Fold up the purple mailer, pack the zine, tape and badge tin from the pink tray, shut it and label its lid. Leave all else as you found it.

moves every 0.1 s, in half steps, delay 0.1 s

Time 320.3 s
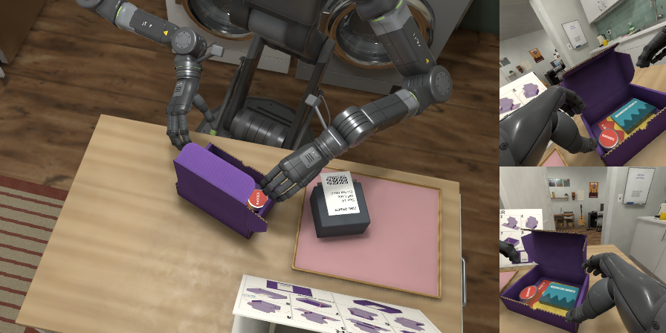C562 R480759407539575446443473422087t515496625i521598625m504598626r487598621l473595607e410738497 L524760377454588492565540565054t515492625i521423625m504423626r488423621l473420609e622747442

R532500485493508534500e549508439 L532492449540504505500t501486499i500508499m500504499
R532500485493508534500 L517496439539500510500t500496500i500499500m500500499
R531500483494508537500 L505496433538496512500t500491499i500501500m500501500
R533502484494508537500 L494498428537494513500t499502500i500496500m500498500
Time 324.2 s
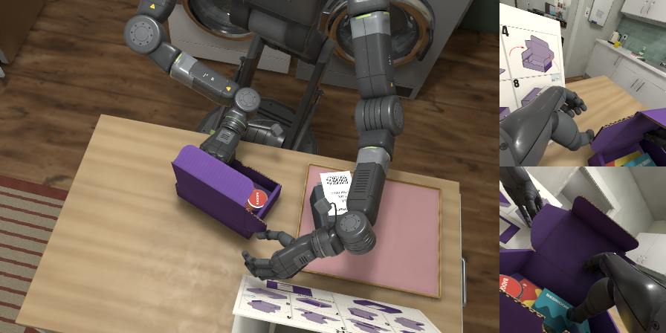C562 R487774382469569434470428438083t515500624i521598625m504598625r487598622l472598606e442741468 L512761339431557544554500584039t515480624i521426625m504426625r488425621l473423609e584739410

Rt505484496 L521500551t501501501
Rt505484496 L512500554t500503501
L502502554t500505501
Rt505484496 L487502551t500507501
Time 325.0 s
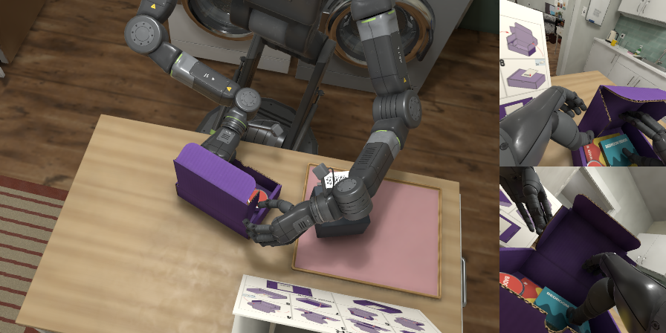C562 R487775382469569434471427438082t517501623i521598625m504598625r488598622l472598606e442741468 L511761357431557544553500585041t514482625i521426625m504426625r488425621l473423609e598748422

Rt503484497 L447496493t502502500
L448496481t502500500
L452498474t502498500
Rt502485497r500499500 L464498478t502496500
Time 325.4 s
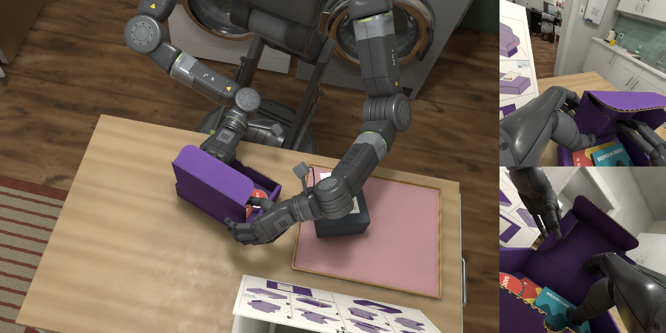C562 R487775382469569435470428437082t517501623i521598625m504598625r487599622l472598606e442741468 L501760356431557544554500584046t514487625i521426625m504426625r488425621l473423609e590748419

Lt503494499
Rt501485497 Lt503493499
L500498500t502493499
Rt500485497 L510498507t501494499
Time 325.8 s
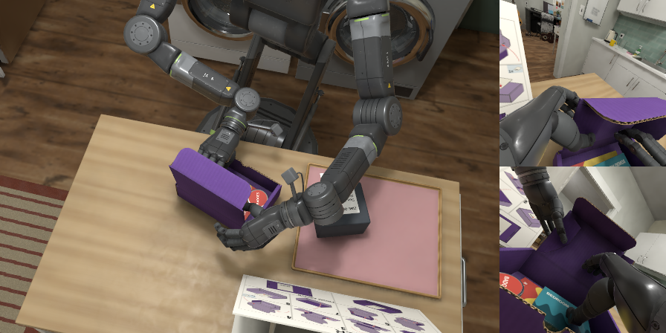C562 R487775382470569435470428437082t517501623i521598625m504598625r487598622l472598606e442741468 L497760354431557544554500584044t515484624i521426625m504426625r488425621l473423609e585747417

L525498520t501494499e535502512
L541500525t501494500e549502517
L546500524t500496500
Rt501485497 L547502513
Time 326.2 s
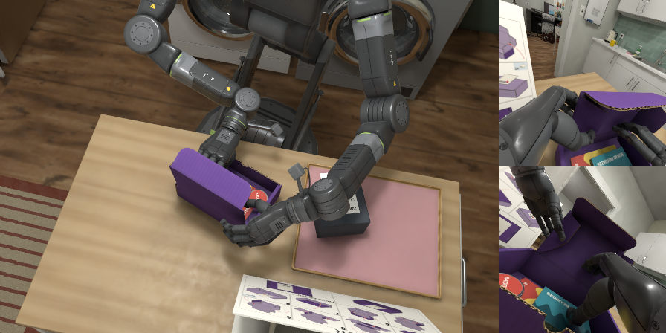C562 R487775382470569435470428437082t517500623i521598625m504598625r487598622l472598606e442741468 L501760356431557544553500585039t517480624i521426625m504426625r488425621l473423609e591747419

L547502503t499499500
L544502489
L540500477t499502500
L548492470t499503500
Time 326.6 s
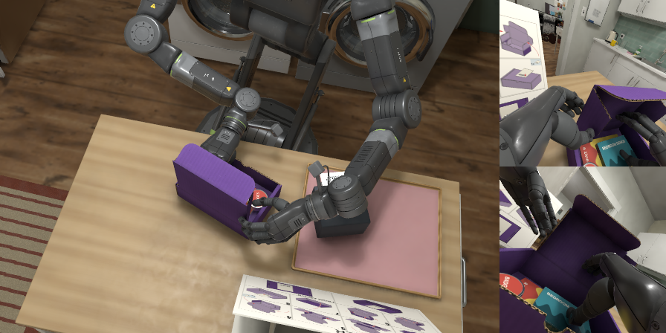C562 R487775382470569435470428437082t516501623i521598625m504597625r487598622l472598606e442741468 L511761357431557544553500585037t516478624i521425625m504426625r488425621l473423609e598747422

L561478471
L552478480
Rm501500500r500501500 L527486492
hold
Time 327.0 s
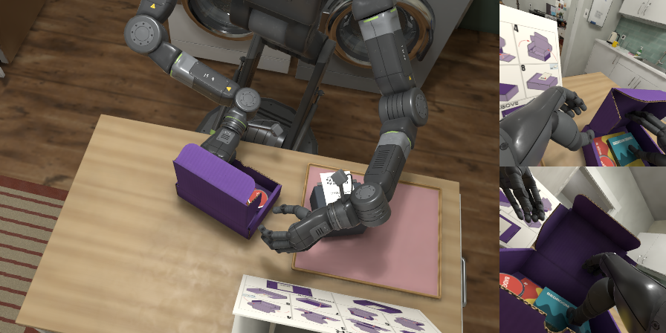C562 R487775382470569435470428437082t516500623i521598625m504597625r487598622l472598606e442741468 L522758352431557543553500585040t515480624i521425625m504426625r488425621l473423609e601744420

hold
hold
hold
L501500503498502499500l500501500
L502500518490510493500t500496500i500505500m500504500r500504500l500505500
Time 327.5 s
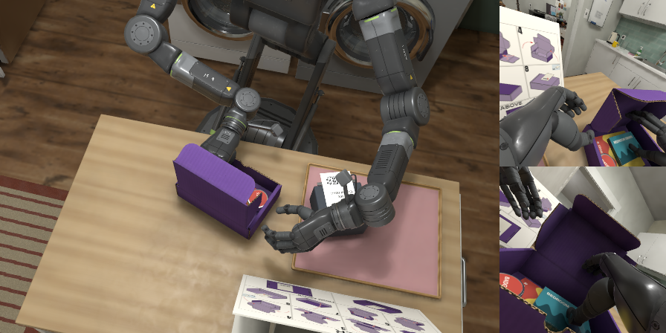C562 R487775382470569435470428437082t516501623i521598625m505597625r488598622l472598606e442741468 L523758352431557544553500585040t515480624i521425625m504426625r488425621l473423609e601744420

L504500537482518488500
L506500548476522486500t500499500i500501500m500501500r500504500
L507500551474522485500t500493499i500503499m500501500
L507500551472522484500t500499500i500501500m500502500
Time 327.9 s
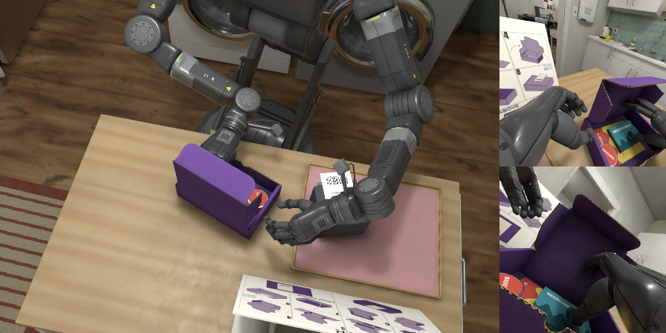C562 R487775382470569435470428437082t516501623i521598625m505597625r488598622l472598606e442741468 L524758358439566544562505578033t515477624i521430625m504429625r488429621l473428609e605743422

L507500551474522482500t500496500i500503500m500501500
L505500549475522483500t501488497i500507499m500504499
L505502549476524486500t500498500i500501500m500501500
L502502547475524487500t499505501i500498500
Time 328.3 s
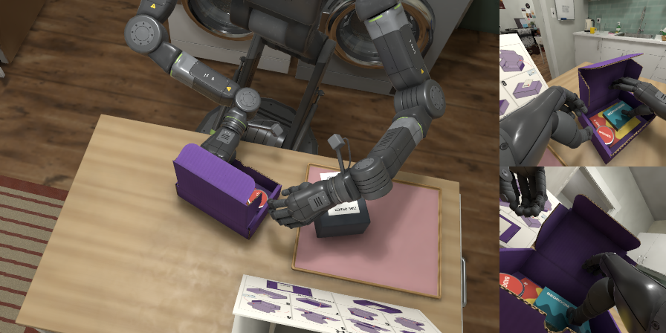C562 R487775382470569435470428437082t516501623i521598625m505597625r488598622l472598606e442741468 L526759368455581538574510566024t516471623i521433625m504431625r488430621l473428609e611742425

L498504545473522486500i500496501m500499501
L492504543473522486500
L487508540474522489500
L477512533471524492500
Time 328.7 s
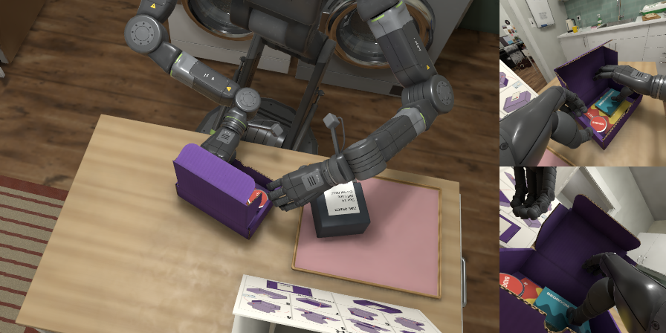C562 R487775382470569435470428437082t516501623i521598625m505597625r488598622l472598606e442741468 L527761376468591528585514551029t515475624i521431625m504431625r488430621l473428609e616740427

L468516529470524494500
L461518524471522497500
L458520522470522499500
L456526518471522500500
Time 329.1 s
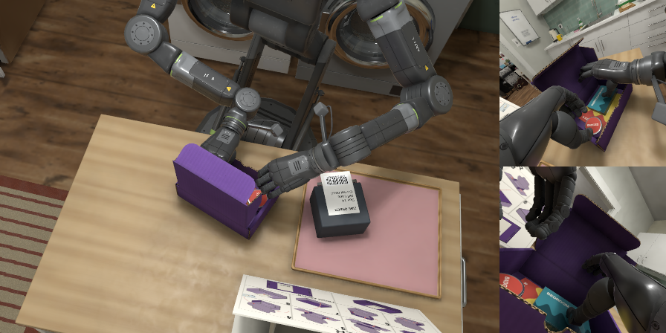C562 R487775382470569435470428437082t517501623i521598625m505597625r488598622l472598606e442741468 L522764382476596513592519533030t515476624i521431625m504431625r488430621l473428609e615742428

L454536510472522498500
L454554486481516499500
L459566465488508499500
L473554469
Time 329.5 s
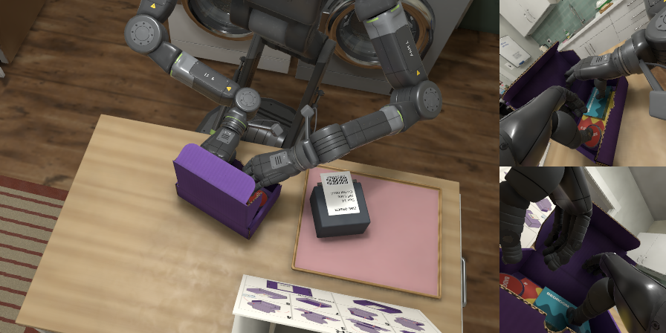C562 R487775382469569435470428438082t517501623i521598625m505597625r488598622l472598606e442741468 L513772382478597498596522516030t515476624i521431625m504431625r488430621l473428609e609747427

L489532488
L498518499
L500514500
Rr499501500 L491510499
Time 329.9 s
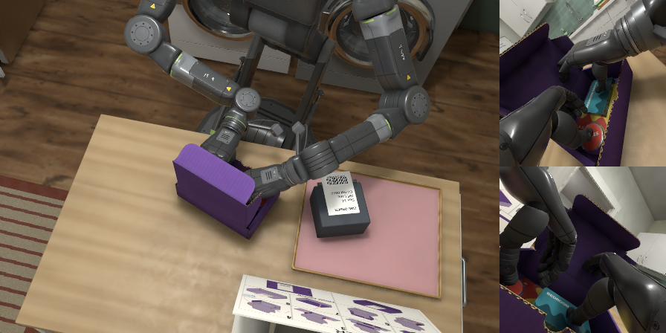C562 R487775382469569435470428437082t517501623i521598625m505597625r488598622l472598606e442741468 L510780378478597496596523515030t515476624i521431625m504431625r488430621l473428609e604750427

L482508498
Rr500499500 L477508499
Rr501500500 L475508497
L476508496t500502501
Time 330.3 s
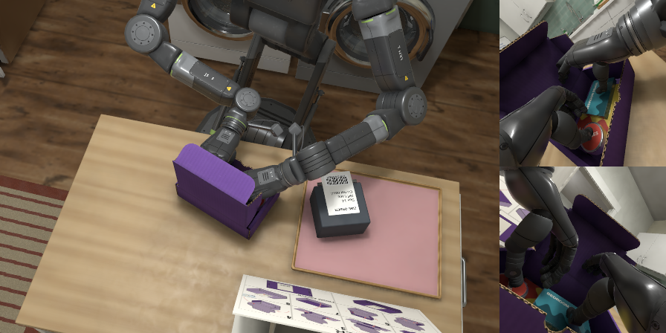C562 R487775382469569434470428438082t517501623i521598625m505597625r487598622l472598606e442741468 L507780378478597496596523515029t515475624i521431625m504431625r488430621l473428609e602750427

L479504498
L491488503
L506468509t500502501
L534442521503494499500
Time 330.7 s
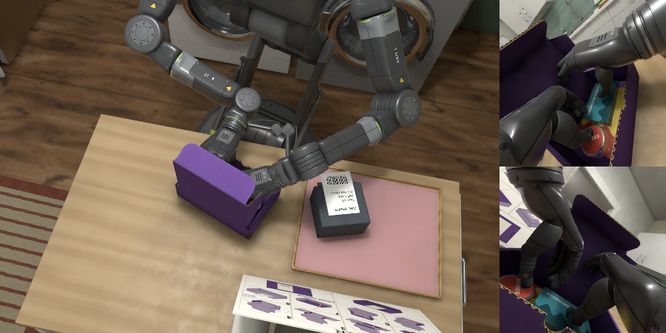C562 R487775382469569435470428438082t517501623i521598625m505597625r488598622l472598606e442741468 L504780378478598496596522515030t515476625i521431625m504431625r488430621l473428609e599751425

L561430532504488498500t500499500
Rr499500500 L581430524507478497500
L591436509509470497500t500499499
L592444493515466496500
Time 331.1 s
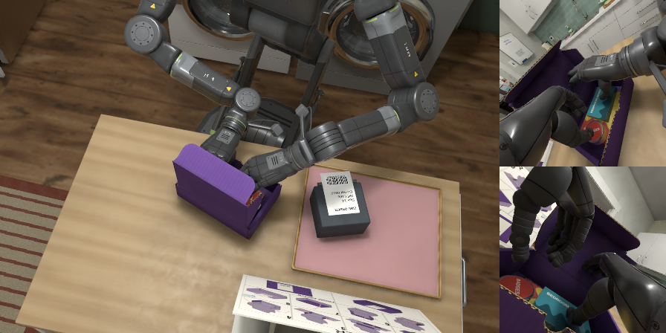C562 R487775382469569435470428438082t517501623i521598625m505597625r488598622l472598606e442741468 L515768382479598497595521523030t515476625i521431625m504431625r488430621l473428609e611745427

L589450486517464497500
Rr501500500 L587456479517462497500
L586458477515462496500
L583460477517464497500
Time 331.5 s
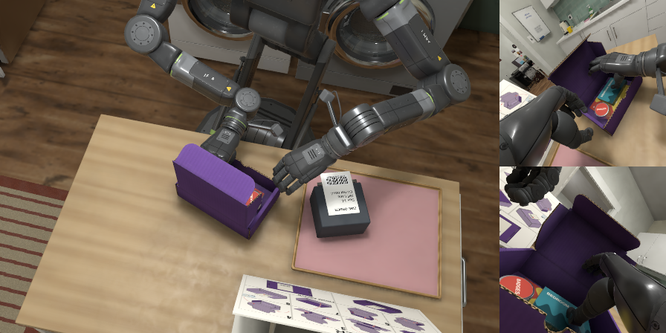C562 R487775382469569435470428437082t517501623i521598625m505597625r487598622l472598606e442741468 L534757380481598502586516548030t515476624i521431625m504431625r488430621l473428609e625734432

L580462479514466497500
L551474486509478497500
hold
hold
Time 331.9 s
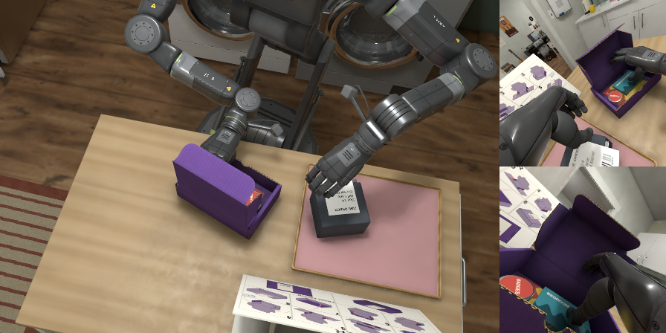C562 R487775382469569435470428437082t517500623i521598625m505597625r488598622l472598606e442741468 L549750376482598506574509567030t515476624i521431625m504431625r488430621l473428609e635723436

L497500498500500500500
hold
Rr499500500
R502492511503498499500t499501501i500493500m499495500r499495500l500495502
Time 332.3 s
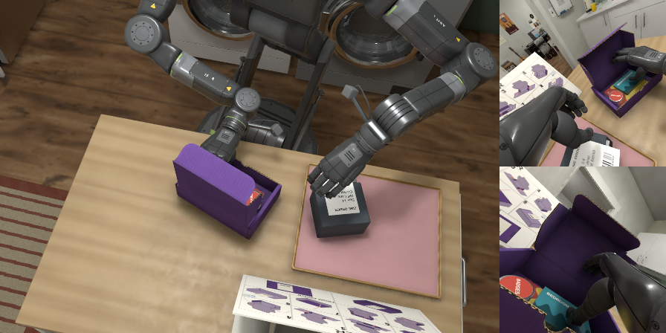C562 R487775382469569435470428438082t517500623i521598625m505597625r488598622l472598606e442741468 L549750376482598507573509568030t515476624i521431625m504431625r488430621l473428609e635723436

R509454526505492496500t498509501i500488500m499489500r500489500l500490504
R515430539506486492500t498512501i500487500m500488500r500488500l500491503e457472502
R516432545509478487500t499511501i500487500m500488500r500488500l500491501e447468507
R513454545512474482500t500508500i500494500m500489500r500489500l500489500e443472516
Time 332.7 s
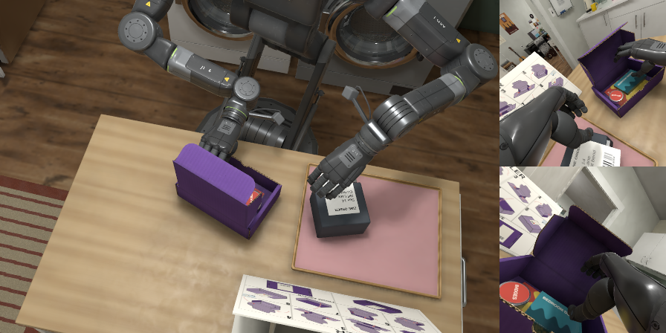C562 R489768386475572435472431434064t515508624i521587625m504588625r488588622l472590609e437738469 L549750376482598507573509568030t515476624i521431625m504431625r488430621l473428609e635723436

R509468543516472480500t500507500i500495500m500495500r500495500l500496500
R511476541516472480500t500502500i500496500m500496500r500496500l500496500
R510478538516470480500t500502500
R510478536516472480500t500505500i500497500m500497500 L499498502
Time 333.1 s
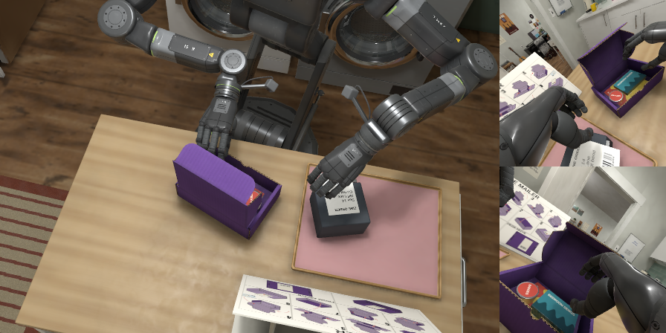C562 R492761395496580440477441422047t515516624i521578625m504578626r487579622l473581609e426733473 L549750376482598507573509567030t515476624i521431625m504431625r488430621l473428609e635723436

R508474534517472478500t500501500i500499500m500499500e454468524
R510460531520476478500t500505500i500497500m500498500e461458515
R509444523524484475500t500499500i500501500m500501500e469448503
R507424507527496478500m500501500e486438481
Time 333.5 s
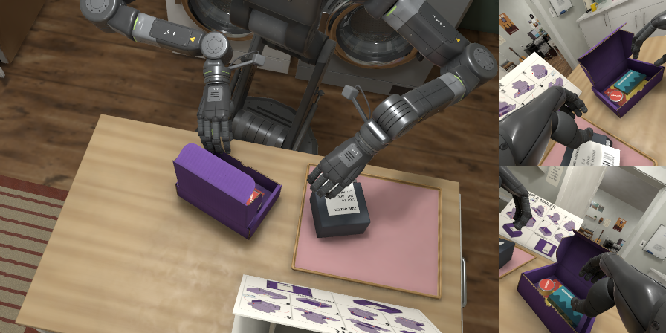C562 R495756402519586452485455412042t515518624i521575625m504576625r487577622l473579609e416727478 L549750376482598507573509568030t515476624i521431625m504431625r488430621l473428609e635723436

R502410489528510483500m500501500e505430460
R500402476527518489500e525424446
R497404466528524495500e537422443
R492418456527526499500e544428446
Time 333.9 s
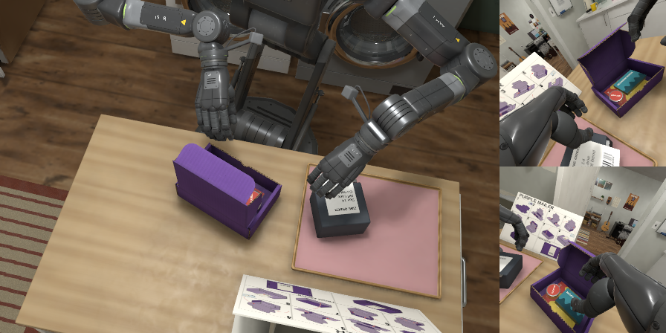C562 R497739401529590468477474406044t515518624i521577625m504577626r487577622l473579609e416714472 L549750376482598507573509568030t515476624i521431625m504431625r488430621l473428609e635723436

R484434443528526502500e552434448
R474456431527526506500e557442452
R466474419527524514500e562450455
R462492411528522516500e575458454
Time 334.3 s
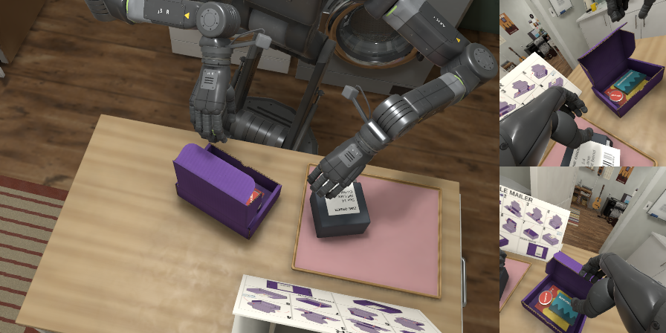C562 R494725390523596482460492409044t515518624i521577625m504577626r487577622l473579609e426700462 L549750376482598507573509568030t515476624i521431625m504431625r488430621l473428609e635723436

R459502404526520518500e587454455
R465506423519516515500e573462468
R480502462508510510500e544476482
hold
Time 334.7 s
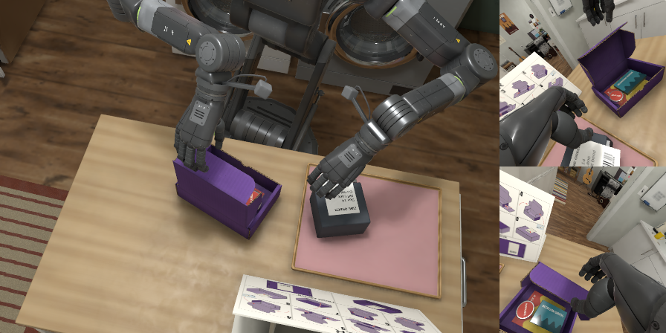C562 R486725372511599498448504415044t515518624i521577625m504577626r487577622l473579609e441691454 L549750376482598507573509568030t515476624i521431625m504431625r488430621l473428609e635723436

hold
hold
R499500502
hold
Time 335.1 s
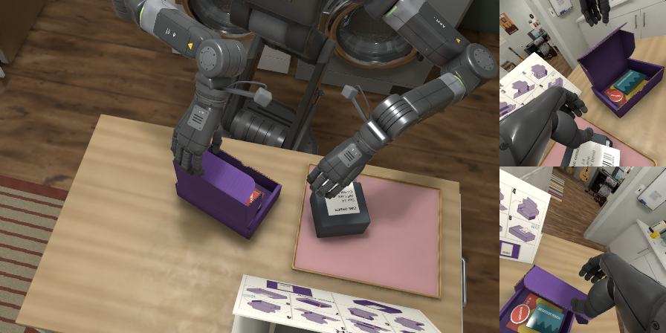C562 R485725371509600498446503416044t515518624i521577625m504577626r487577622l473579609e443690453 L549750376482598507573509567030t515476624i521431625m504431625r488430621l473428609e635723436

hold
R498498506
hold
hold
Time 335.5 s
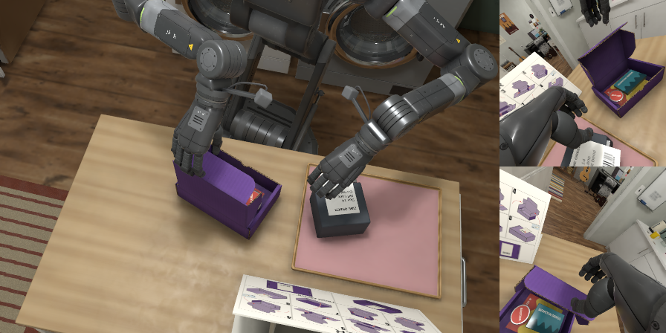C562 R485726371509600498446503416044t515518624i521577625m504577626r487577622l473579609e442691453 L549750376482598507573509568030t515476624i521431625m504431625r488430621l473428609e635723436

hold
hold
R501512503e499496502
R502526501e498490503
